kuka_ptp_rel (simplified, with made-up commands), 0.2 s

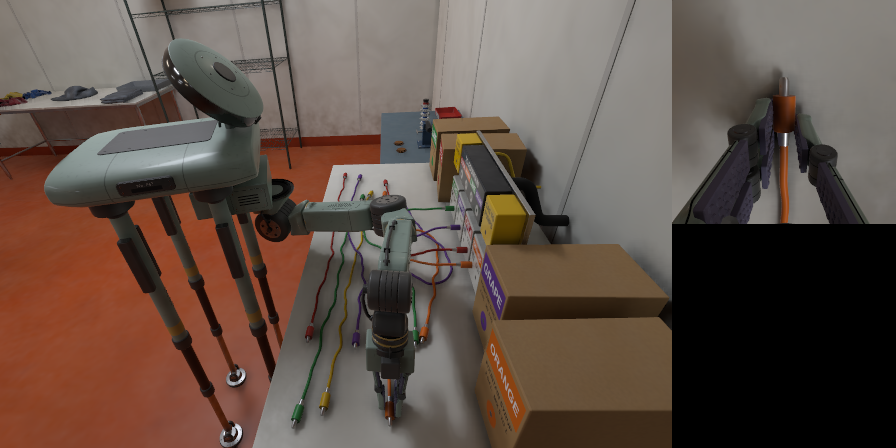R joints 26 100 79 85 -98 -89 -7, 412 -574 22, -6 -21 -98, -96 27 0, 16. Torso joints 542. Base. Camera 302 -917 682, 9 82 -56, 98 -16 -8

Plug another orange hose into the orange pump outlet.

PTP_REL {A1 0.21, A2 1.10, A3 -0.41, A4 -0.50, A5 -0.60, A6 -0.61, A7 -1.70}
GRIP(0.0)
